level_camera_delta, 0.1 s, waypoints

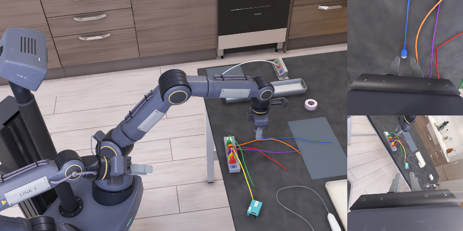R -149 932 746, 80 52 30, 60 -71 -36, 22. L 235 1162 1086, 1 100 1, -3 1 -100, 29. Camera 1204, -5 69 72, 100 7 0

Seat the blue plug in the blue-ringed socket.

R500500500500501500500 L501523504500502500500
